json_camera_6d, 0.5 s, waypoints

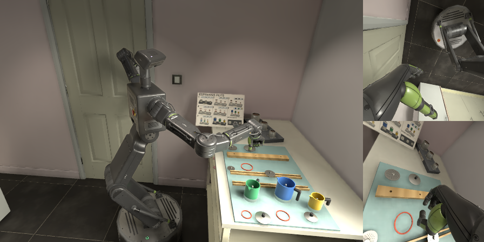R 407 166 1233, -2 90 43, 58 -34 74, 5, tips 17 32 106, 18 61 108, 6 43 75, -10 40 66, -21 39 60. L -371 -104 1686, -66 55 -51, -7 -72 -69, 96, tips 15 12 123, 21 -106 124, 4 -106 125, -13 -107 122, -28 -104 102. Base. Camera 785, 2 -91 -42
{"right": {"position": [0.407, 0.166, 1.233], "rotation": [-0.815, -0.260, 0.517, 0.579, -0.339, 0.742], "gripper": 0.005, "thumb": [0.017, 0.032, 0.106], "index": [0.018, 0.061, 0.108], "middle": [0.006, 0.043, 0.075], "ring": [-0.010, 0.040, 0.066], "little": [-0.021, 0.039, 0.060]}, "left": {"position": [-0.371, -0.104, 1.686], "rotation": [0.752, 0.414, -0.513, -0.070, -0.723, -0.687], "gripper": 0.096, "thumb": [0.015, 0.012, 0.123], "index": [0.021, -0.106, 0.124], "middle": [0.004, -0.106, 0.125], "ring": [-0.013, -0.107, 0.122], "little": [-0.028, -0.104, 0.102]}, "base": [0.000, 0.000, 0.000]}

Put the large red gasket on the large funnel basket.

{"right": {"position": [0.411, 0.269, 1.283], "rotation": [-0.820, -0.261, 0.509, 0.572, -0.339, 0.747], "gripper": 0.005, "thumb": [0.017, 0.032, 0.106], "index": [0.018, 0.061, 0.108], "middle": [0.006, 0.043, 0.075], "ring": [-0.010, 0.040, 0.067], "little": [-0.020, 0.039, 0.060]}, "left": {"position": [-0.370, -0.104, 1.686], "rotation": [0.752, 0.415, -0.512, -0.069, -0.723, -0.688], "gripper": 0.096, "thumb": [0.015, 0.012, 0.123], "index": [0.021, -0.106, 0.124], "middle": [0.004, -0.106, 0.125], "ring": [-0.013, -0.107, 0.122], "little": [-0.028, -0.104, 0.102]}, "base": [0.000, 0.000, 0.000]}
